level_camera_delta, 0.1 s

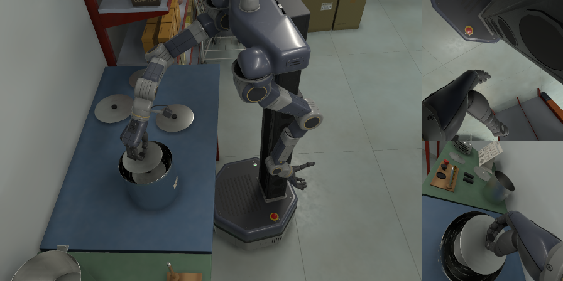R -316 989 773, -1 100 -2, -51 -2 -86, 15, tips 15 31 125, 24 61 125, 6 61 126, -10 42 56, -22 41 51. L 359 1406 945, 96 19 21, 19 -98 4, 96, tips 15 21 118, 21 -115 119, 4 -115 120, -13 -116 117, -28 -113 96. Base. Camera 2051, -5 77 64, 100 7 0

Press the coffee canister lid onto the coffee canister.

R493503492499500501486t502523491i498489496m499488494r500500500l500500500 L500500500500500500500t500500500m500499501r500500500 B500500500
